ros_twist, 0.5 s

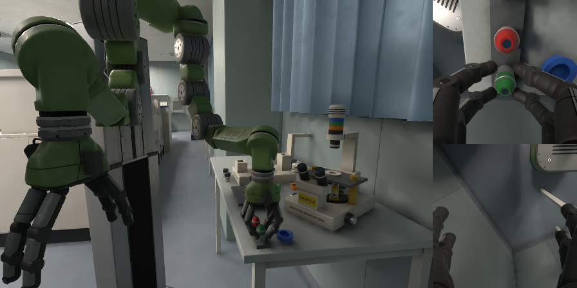R 233 -447 1006, 0 0 -100, 0 100 0, 126, tips 18 -74 147, 18 74 147, -18 74 147, -18 -74 147. L 418 -55 842, -1 0 -100, 87 50 0, 18, tips 18 17 146, 18 -17 147, -18 -17 147, -18 17 147. Base. Camera 530 -648 1195, -38 91 -17, 93 38 -2

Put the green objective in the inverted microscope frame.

right_twist: {linear: {x: 0.000, y: 0.000, z: 0.000}, angular: {x: 0.00, y: 0.00, z: 0.00}}
right_gripper: {position: 0.126}
right_thumb: {thumb_x: 0.000, thumb_y: 0.000, thumb_z: 0.000}
right_index: {index_x: 0.000, index_y: 0.000, index_z: 0.000}
right_middle: {middle_x: 0.000, middle_y: 0.000, middle_z: 0.000}
right_ring: {ring_x: 0.000, ring_y: 0.000, ring_z: 0.000}
left_twist: {linear: {x: 0.000, y: 0.000, z: 0.000}, angular: {x: 0.00, y: 0.00, z: 0.00}}
left_gripper: {position: 0.009}
left_thumb: {thumb_x: 0.000, thumb_y: -0.008, thumb_z: 0.000}
left_index: {index_x: 0.000, index_y: 0.011, index_z: 0.000}
left_middle: {middle_x: 0.000, middle_y: 0.011, middle_z: 0.000}
left_ring: {ring_x: 0.000, ring_y: -0.011, ring_z: 0.000}
cmd_vel: {linear: {x: 0.000, y: 0.000}, angular: {z: 0.000}}
